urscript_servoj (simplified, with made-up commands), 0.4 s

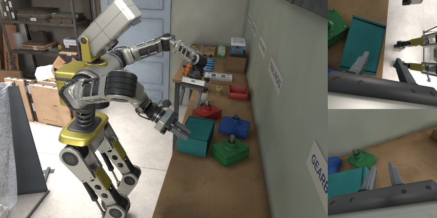R joints 119 30 -135 135 -150 84 130, 469 -162 156, 87 -15 -47, -17 -99 0, 30. L joints 108 35 -106 91 -50 67 -51, 454 58 181, -13 -48 -86, -99 15 7, 66. Torso joints 401. Base. Camera 529 -995 718, -16 87 -47, 98 19 1
right: servoj([2.0793, 0.5273, -2.3552, 2.3532, -2.6242, 1.4586, 2.2637])
right: rq_move(186)
left: servoj([1.8797, 0.6100, -1.8556, 1.5877, -0.8711, 1.1630, -0.8956])
left: rq_move(102)
set_torso([0.401])
set_base([0.000, 0.000, 0.0000])

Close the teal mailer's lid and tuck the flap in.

right: servoj([2.0853, 0.7263, -2.2956, 2.3341, -2.6454, 1.3756, 2.0601])
left: servoj([1.9339, 0.6905, -1.8373, 1.5915, -0.8368, 1.2625, -0.9297])
